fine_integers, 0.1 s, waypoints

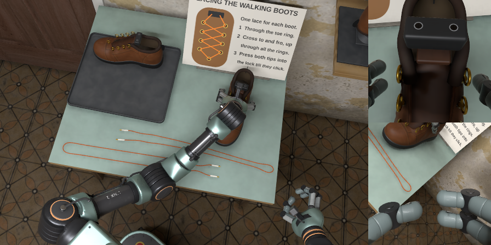R 561 -223 1018, 58 55 -60, 80 -24 56, 14, tips 0 -16 130, 12 15 131, -12 15 131. L 772 123 861, 60 23 -77, 35 -94 0, 95, tips 0 57 145, 12 -56 147, -12 -55 147. Base. Camera 182 -99 2144, 29 22 -93, 64 -77 1
56111,-22282,101822,20341,19290,14044,1376,0,-1588,12956,1151,1501,13071,-1151,1495,13069,77163,12254,86074,-27961,-5010,-10155,9531,0,5689,14521,1151,-5559,14681,-1151,-5545,14686,0,0,0

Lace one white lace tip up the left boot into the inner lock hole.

56161,-22251,101811,20431,19241,14004,1373,0,-1571,12977,1152,1479,13112,-1151,1472,13109,77163,12251,88071,-27926,-4982,-10215,9611,0,5713,14517,1151,-5577,14664,-1152,-5622,14671,-14,2,-6
